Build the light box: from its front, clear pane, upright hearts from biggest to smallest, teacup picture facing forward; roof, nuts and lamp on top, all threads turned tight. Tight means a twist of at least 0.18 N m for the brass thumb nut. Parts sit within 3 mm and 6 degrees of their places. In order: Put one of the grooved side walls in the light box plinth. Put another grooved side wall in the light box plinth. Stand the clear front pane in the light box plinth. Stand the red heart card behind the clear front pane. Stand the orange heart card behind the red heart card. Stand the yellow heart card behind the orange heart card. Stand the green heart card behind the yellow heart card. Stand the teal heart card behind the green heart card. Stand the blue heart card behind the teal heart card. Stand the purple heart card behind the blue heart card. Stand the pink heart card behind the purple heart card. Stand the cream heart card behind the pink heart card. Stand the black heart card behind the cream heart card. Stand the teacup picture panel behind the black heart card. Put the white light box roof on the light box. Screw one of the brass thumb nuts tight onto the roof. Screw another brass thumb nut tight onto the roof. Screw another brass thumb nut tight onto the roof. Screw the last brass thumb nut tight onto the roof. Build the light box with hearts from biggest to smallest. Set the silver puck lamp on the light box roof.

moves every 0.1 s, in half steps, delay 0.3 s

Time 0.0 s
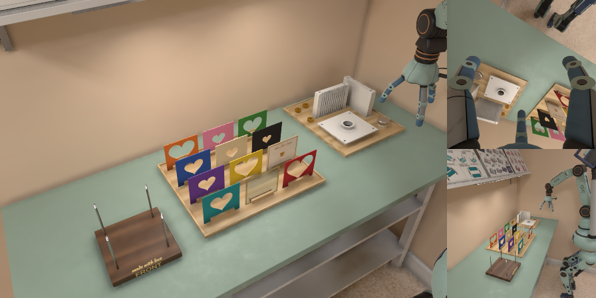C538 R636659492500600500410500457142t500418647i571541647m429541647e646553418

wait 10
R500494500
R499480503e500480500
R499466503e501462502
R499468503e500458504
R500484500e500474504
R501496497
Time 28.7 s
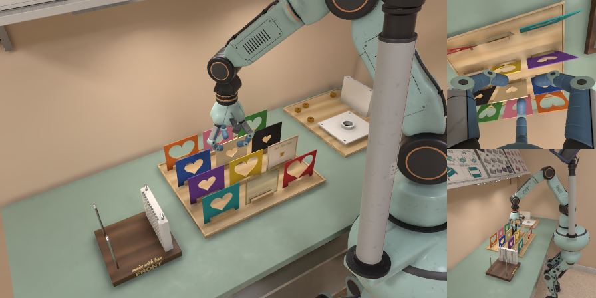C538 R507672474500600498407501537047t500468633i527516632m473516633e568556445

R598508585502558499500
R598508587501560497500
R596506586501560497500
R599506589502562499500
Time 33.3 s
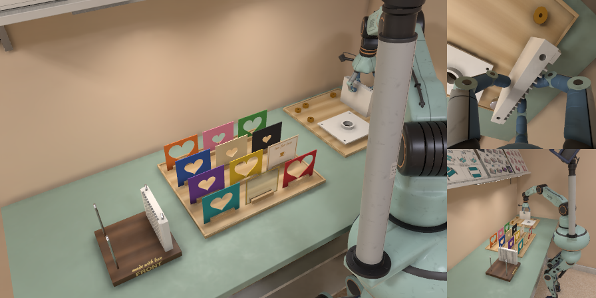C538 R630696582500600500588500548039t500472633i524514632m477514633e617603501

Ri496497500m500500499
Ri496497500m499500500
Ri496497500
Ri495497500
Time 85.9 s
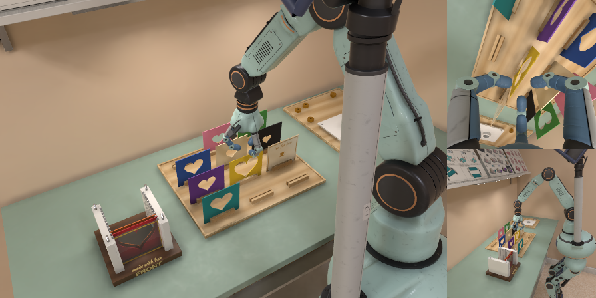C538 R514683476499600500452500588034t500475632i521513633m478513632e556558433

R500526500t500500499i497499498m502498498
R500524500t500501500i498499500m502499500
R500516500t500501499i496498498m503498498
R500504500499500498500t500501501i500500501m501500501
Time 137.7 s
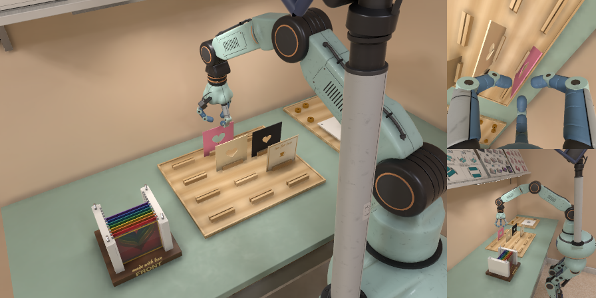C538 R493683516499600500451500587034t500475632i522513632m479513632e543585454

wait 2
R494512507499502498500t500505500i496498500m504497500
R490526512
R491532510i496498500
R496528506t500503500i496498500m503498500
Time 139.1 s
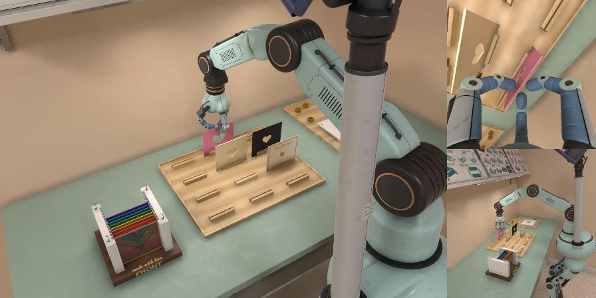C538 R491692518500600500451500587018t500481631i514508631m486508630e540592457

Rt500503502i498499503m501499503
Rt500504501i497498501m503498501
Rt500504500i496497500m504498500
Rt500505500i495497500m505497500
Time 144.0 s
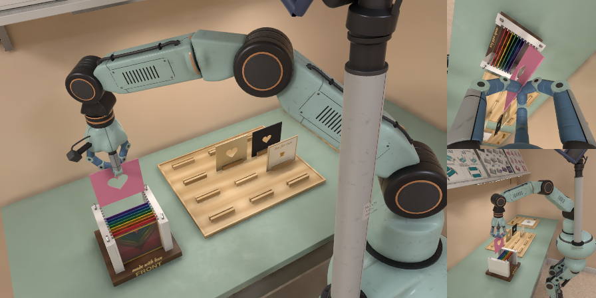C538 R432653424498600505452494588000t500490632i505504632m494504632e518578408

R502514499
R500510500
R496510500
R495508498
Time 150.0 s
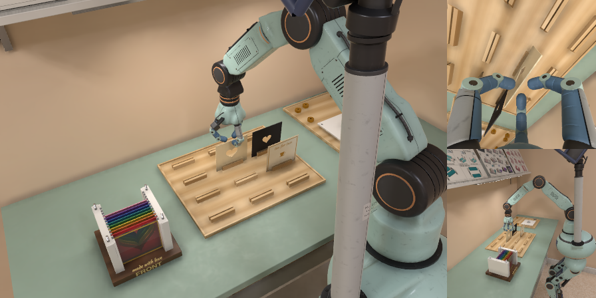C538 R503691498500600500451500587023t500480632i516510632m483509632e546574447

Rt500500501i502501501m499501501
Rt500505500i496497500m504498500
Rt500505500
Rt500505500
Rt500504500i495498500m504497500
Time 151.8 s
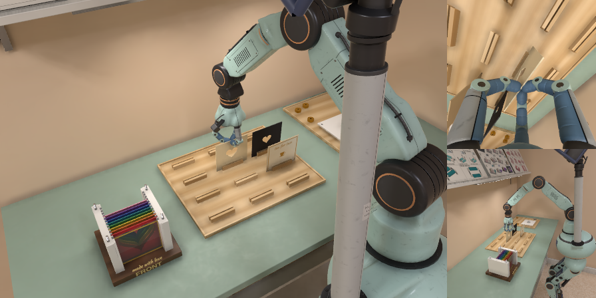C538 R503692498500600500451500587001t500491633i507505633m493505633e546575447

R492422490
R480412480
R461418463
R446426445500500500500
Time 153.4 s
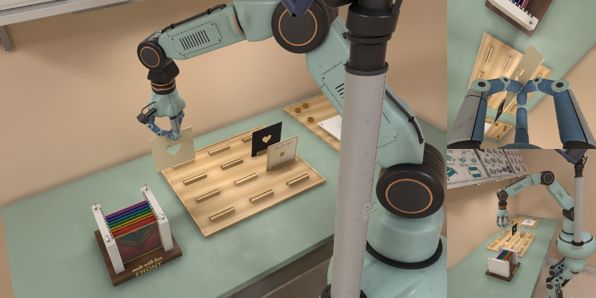C538 R460654456499600503451497587001t500491633i507505633m493505633e537565422

R421500420
R425502425501500502500
R437504438
R452504452
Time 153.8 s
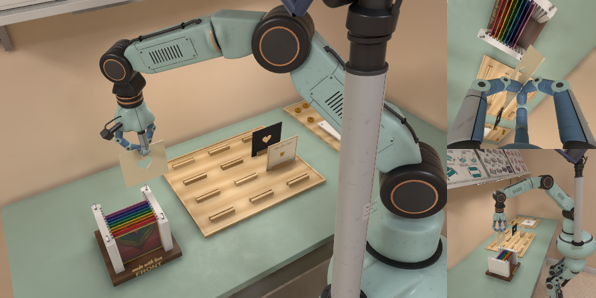C538 R441653437499600503451496587001t500491633i507505633m493505633e524573414

R476502475
R493500492
hold
hold
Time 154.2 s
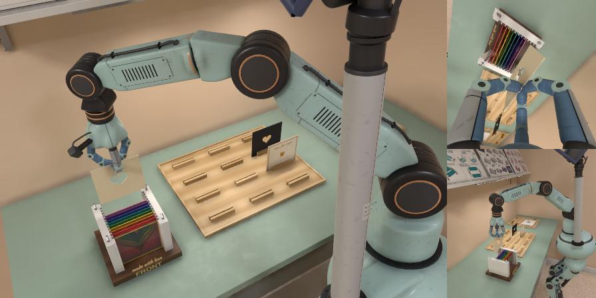C538 R431653426498600504451496587001t500491633i507505633m493505633e517580410

hold
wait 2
R497516497506500493500
R493530494511500490500
R492532495509500490500
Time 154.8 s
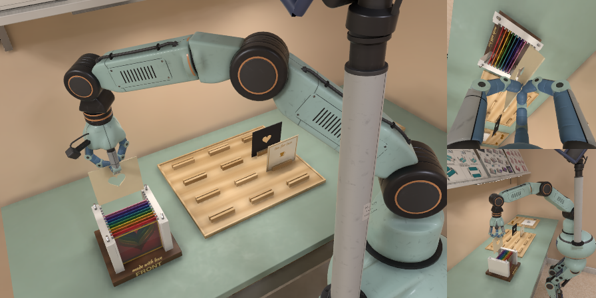C538 R431653426498600504451496587001t500491633i507505633m493505633e517580409

R497522499
R500514500
R500512500
R497510497
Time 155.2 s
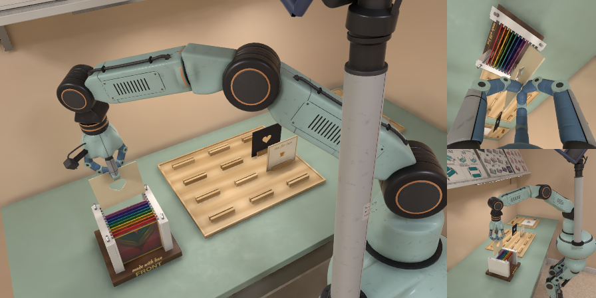C538 R430658425504599509451494587001t500491633i507505633m493505633e512586408

R494508496
R495510498
R500514500
R506522504498500505500
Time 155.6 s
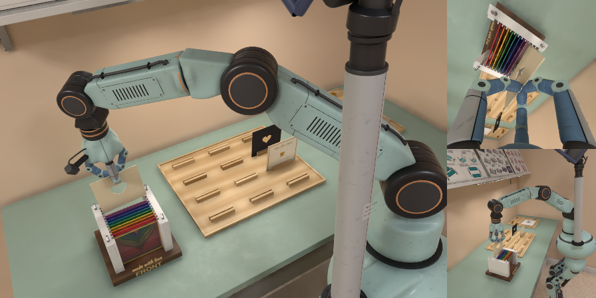C538 R429661425504599509451494587001t500491633i507505633m493505633e512587407

R510534505495500508500
R510548505495500508500
R508562504496500508500
R503564503
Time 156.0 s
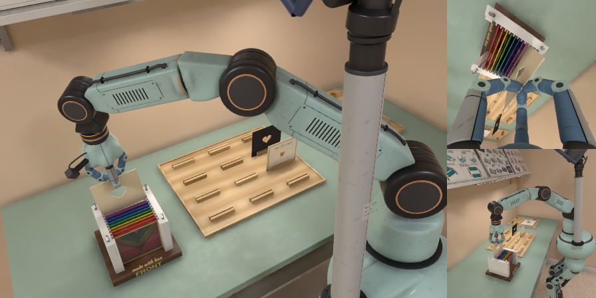C538 R429664425503600509451494587001t500491633i507505633m493505633e512587408

R501562502
R500550500
R499536498
R502522499
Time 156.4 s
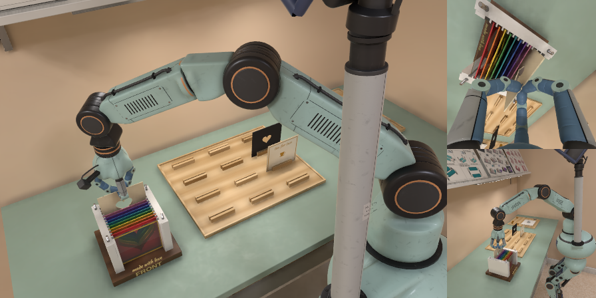C538 R431678426498600506452494587001t500491633i506505633m493505633e513587410

R500512500
hold
hold
hold
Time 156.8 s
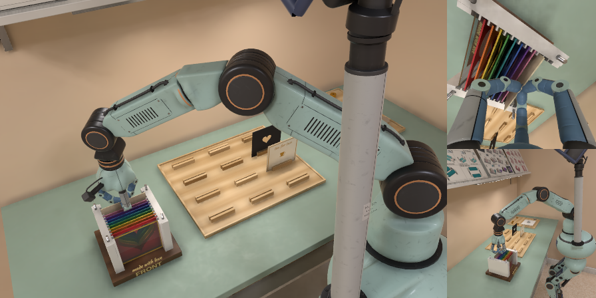C538 R431685426498600506451494587001t500491633i506505633m493505633e511589411

Rt500504498i494496496m506496496
R500494500t500500499i499500500m501500500
R503474501t500498500i502501500m498501500
R508452505t500496500i504502500m496502500
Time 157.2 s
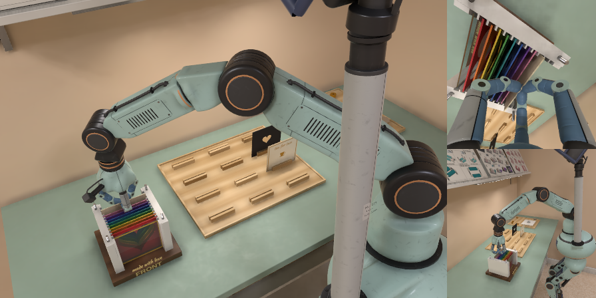C538 R431685426498600506451494587001t500491633i506505633m493505633e511589411

R525440521t500490499i510505499m490505499
R547438540t500482499i515508499m484508499
R566452559t500487500i512506500m488507500
R578472567499500498500t500494500m493504500
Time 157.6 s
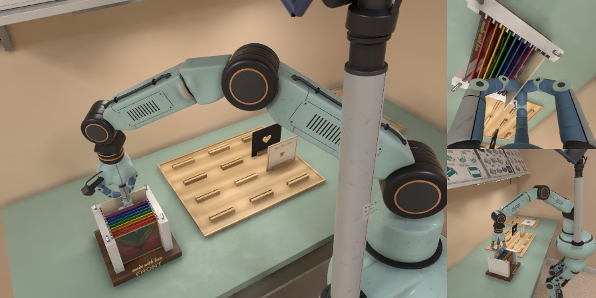C538 R432678427497600506451494587006t500488633i509506633m491506633e513586411

R582492572i503501500
R584504571497500499500
R585510573
R584512571499500498500
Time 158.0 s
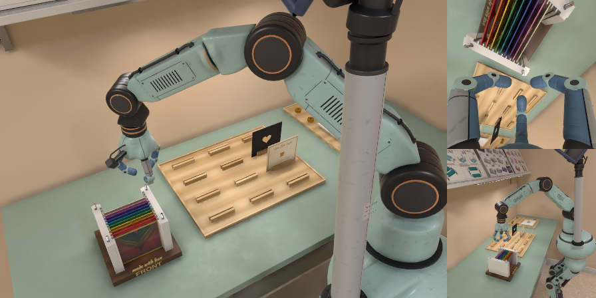C538 R449670441497600506451494587035t500474632i522513633m478513633e527572417

R584512571
R582512572499500498500
R582514572
R584514571499500496500
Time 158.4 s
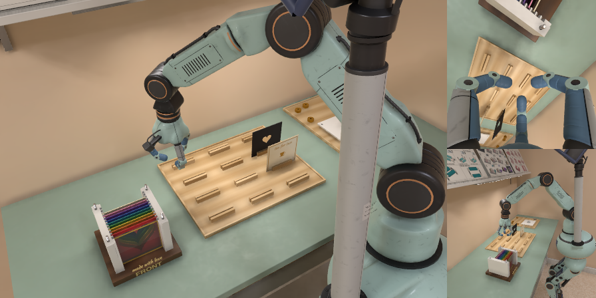C538 R468672457498600504451495587035t500475632i522513633m478513633e537566424

R585514573
R584514571499500498500
R584514571
R584514571499500498500
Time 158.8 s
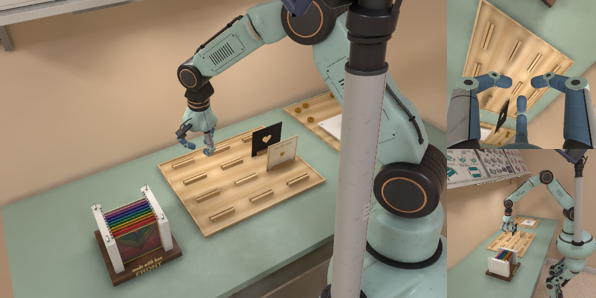C538 R486675473499600503451497587035t500475632i522513633m478513633e545563430

R585514573499500498500
R584514571
R581514570499500498500
R584514571
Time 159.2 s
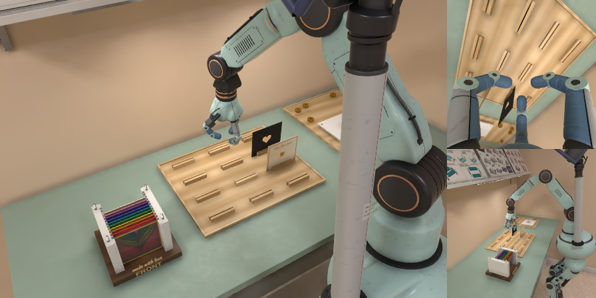C538 R502678486499600502451498587035t500475632i522513633m478513633e550563435

R585514573
R583512569499500498500
R568510558
R551508545
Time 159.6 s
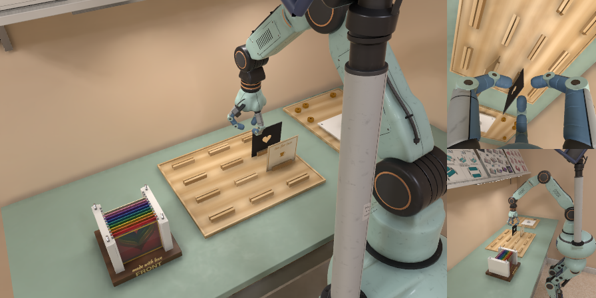C538 R520681502499600501451499587035t500475632i522513633m478513633e557565443

R528506524
hold
hold
hold
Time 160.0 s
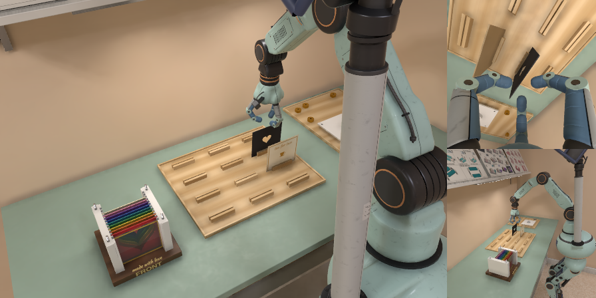C538 R534683513500600500451500587035t500475632i522513633m478513633e562568450

hold
hold
hold
R496514506t500506500i496497500m504497500
R491526510498500501500
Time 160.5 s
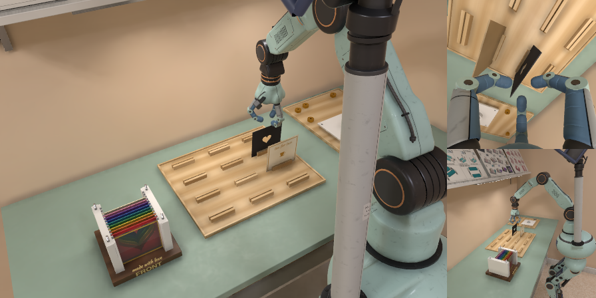C538 R534683513500600501451499587035t500475632i522513633m478513633e562568450

R493532509i496497500m504497500
R495528504t500499500i499500500m501500500
R498526501t500501499i497498498m503498498
R500524500t500502500i498499500m502499500
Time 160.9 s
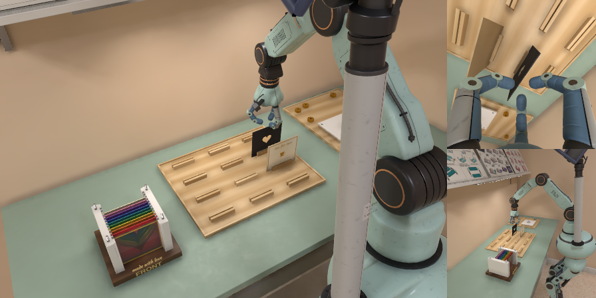C538 R533688515500600500451500587026t500480632i519510633m482510633e561572453

Rt500501499i496498498m504498498
R500504500t500504498i493496496m507496496
Rt500501499i498499499m502499499
Rt500504499i496498498m504498498
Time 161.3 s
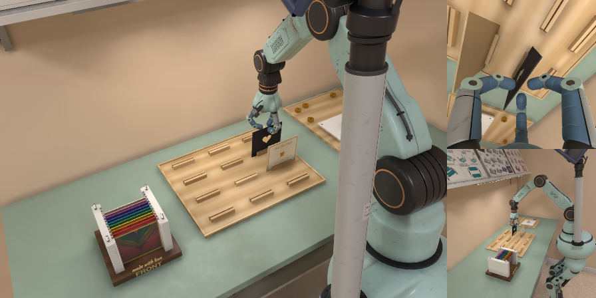C538 R533692515500600500451500587021t500481632i516509632m484509632e560574455

Rt500502502i499500503m501499503
Rt500503502
Rt500503502i499499503m501499503
Rt500504501i497498501m503498501
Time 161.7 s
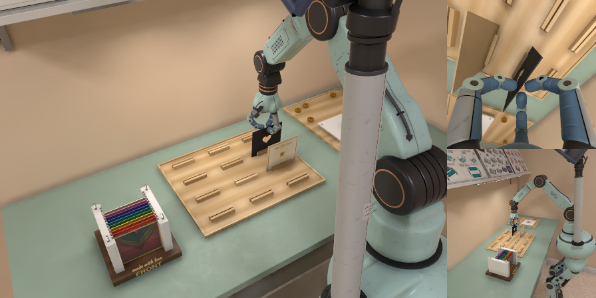C538 R533692515500600500451500587013t500484631i512507630m488507630e560574455

Rt500505500i496498500m504498500
Rt500505500i496497500m505498500
Rt500505500i496497500m505498500
Rt500500499i496497500m500500499
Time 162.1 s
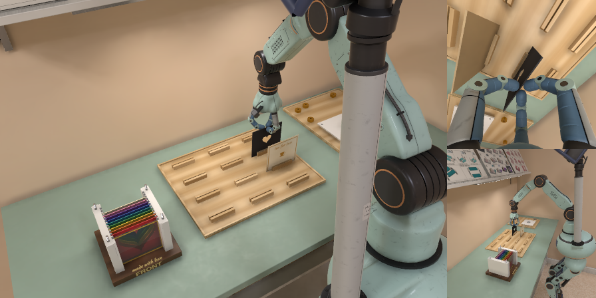C538 R533692515500600500451500587007t500488633i510506633m490505633e560574455

Rt500501499i499499499m501499499
Rt500504496i495497495m505496495
Rt500508495i492495492m509494493
Rt500510494i489493491m511493491
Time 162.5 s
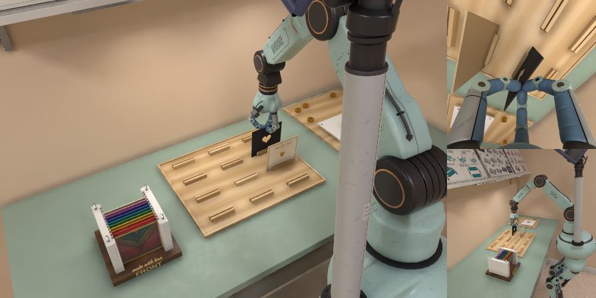C538 R533692515500600500451500587003t500489633i507505634m492505633e560574455

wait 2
R500476500i491493492
R499450498
R493430492
R480422482
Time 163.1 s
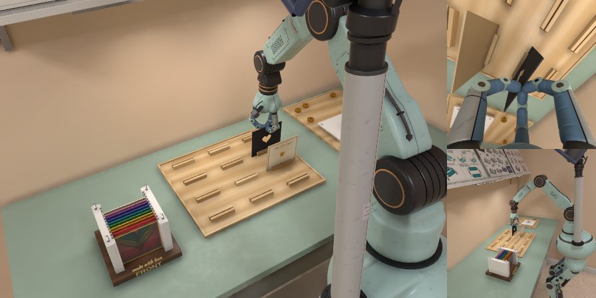C538 R533692515500600500451500587000t500491633i506505632m495505632e560573454

R460426466500500500500
R441436451
R429448441
R423460437
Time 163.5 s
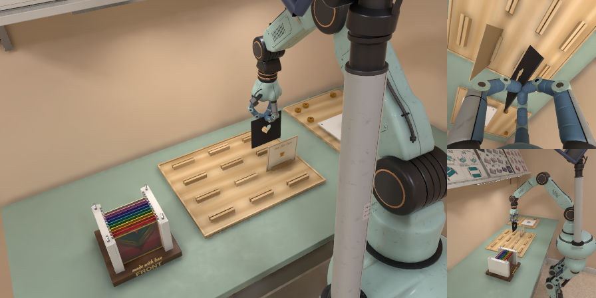C538 R531679513500600500451500587000t500491633i506505632m495505632e562567449

R421468436501500502500
R417472432
R419478430
R419480430
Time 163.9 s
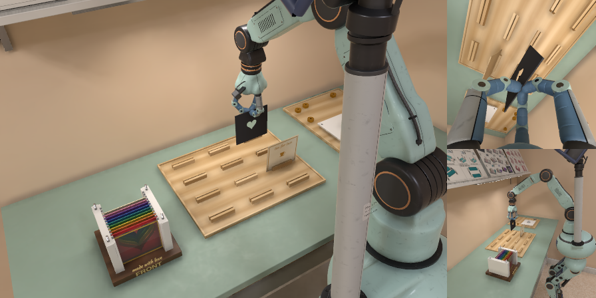C538 R516667501500600501451499587000t500491633i506505632m495505632e559561439

R420482434501502502500
R420482434
R419482432501500502500
R417482431
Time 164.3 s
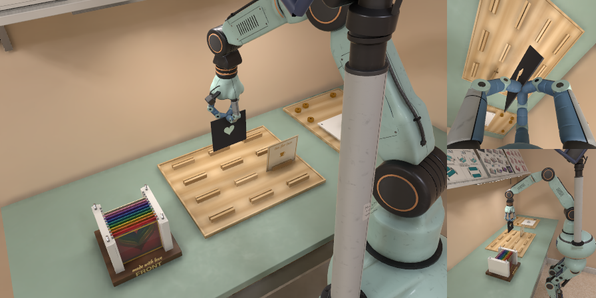C538 R496661484499600502451498587000t500491633i506505632m495505632e552559430

R419484432
R419484432501500502500
R419484432
R419484430
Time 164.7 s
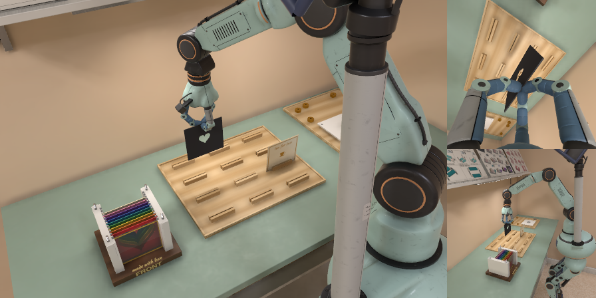C538 R481658471499600503452497588000t500491633i506505632m495505632e547560426

R419486432501500502500
R419488432
R417492431
R416498429
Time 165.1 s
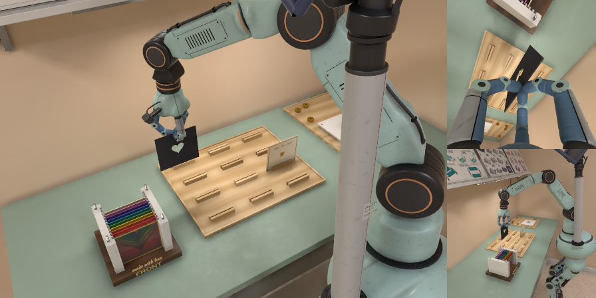C538 R463654456499600503452496588000t500491633i506505632m495505632e539563421

R419502430501502502500
R420502434
R435502445501500502500
R450504457
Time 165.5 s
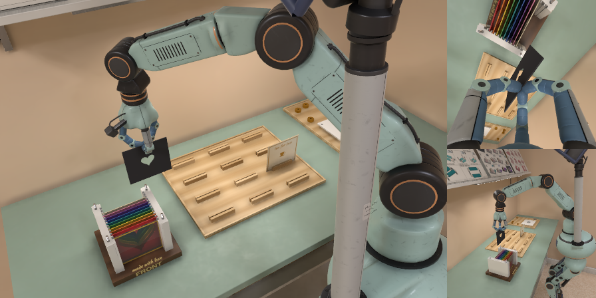C538 R443652439498600504452496588000t500491633i506505632m495505632e524573414

R472502476
hold
hold
hold
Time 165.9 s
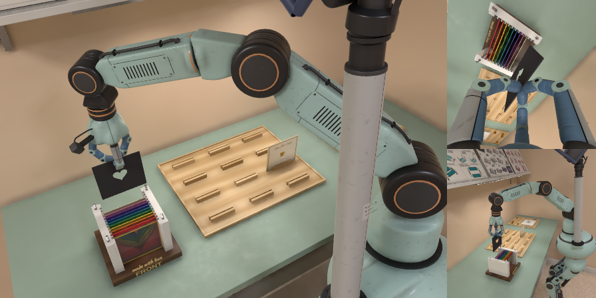C538 R430653428498600505452495588000t500491633i506505632m495505632e516582410

hold
hold
hold
R496516495504500492500
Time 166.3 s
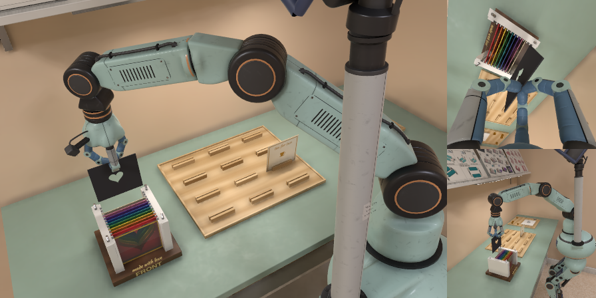C538 R430653428497600505452495588000t500491633i506505632m495505632e516582410

R491532493506500487500
R492534495505500490500
R497524499
R502514499
R500512500
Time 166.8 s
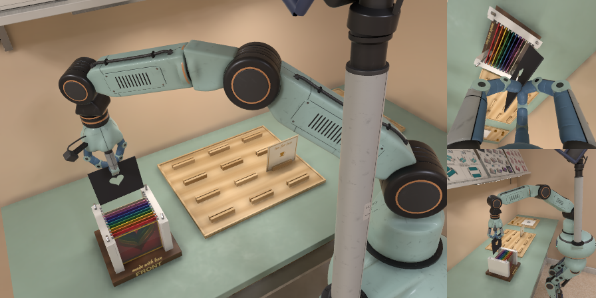C538 R429656427502600507452495588000t500491633i506505632m495505632e512587409

R496510500
R495510498
R497510497
R500512500
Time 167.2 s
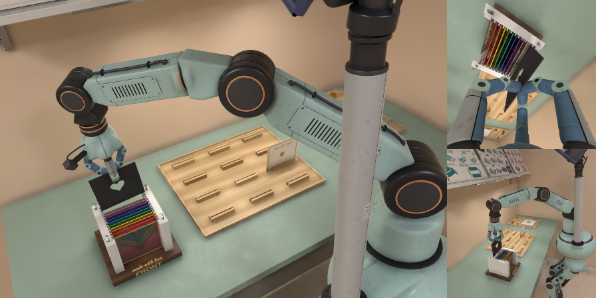C538 R428661427504600507452495588000t500491633i506505632m495505632e511590409

R505522502498500505500
R508534505495500508500
R510546505495500508500
R508560504496500508500
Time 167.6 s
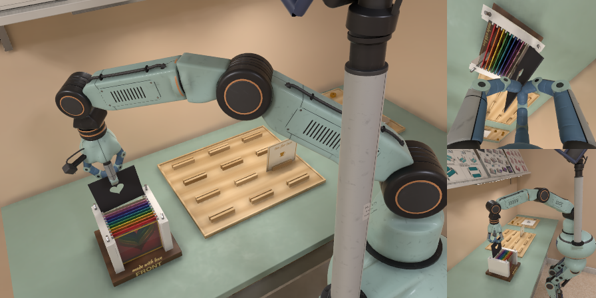C538 R428663427504600508452495588000t500491633i506505632m495505632e510590409

R503566501
R500562500
R500548500
R502536499
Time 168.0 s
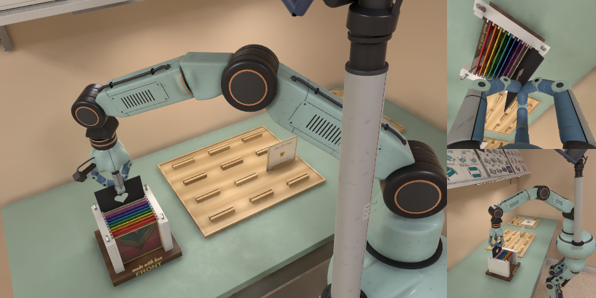C538 R429675428498600504453495588000t500491633i506505632m495505632e512588411

R502522499
R500512500
hold
hold
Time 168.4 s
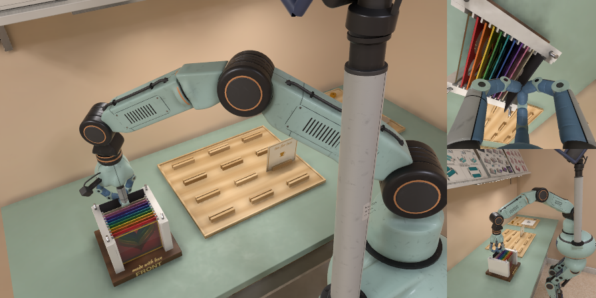C538 R429684428497600504453495588000t500491633i506505632m495505632e511591412

hold
Rt500504497i495496496m505496496
R502494499t500500499i499500500m501500500
R503474501t500498500i502501500m498501500
R508452504t500496500i504502500m496502500
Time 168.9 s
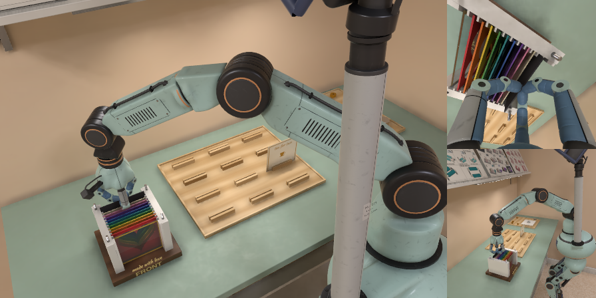C538 R429685428497600504453495588000t500491633i506505632m495505632e511591412

R527440516t500490500i509505500m491505500
R552440530t500483499i514507500m486507500
R574454543t500488500
R586472549499500498500
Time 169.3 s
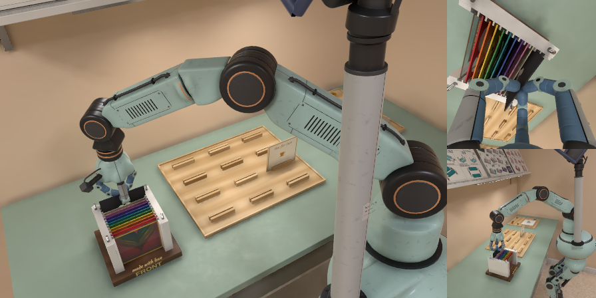C538 R432677429497600504453495588009t500486633i510507632m491507632e514585412

R592488553
R593500555m498500500
R593508555499500498500
R592512553
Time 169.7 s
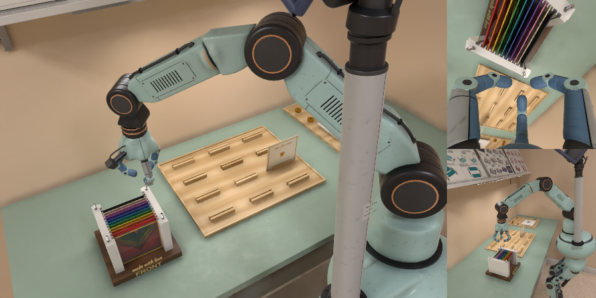C538 R447670438497600504453495588033t500474633i521513633m480513632e524574415

R595516554499498498500
R595516554
R592514553499500496500
R592514553
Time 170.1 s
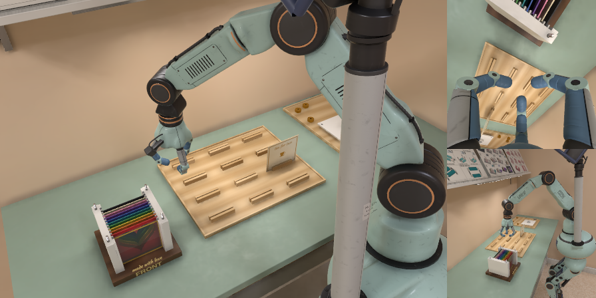C538 R471672451497600503452496588035t500474633i522513633m478513632e539563421

R592514553499500498500
R595514554
R593514555499500498500
R593514555
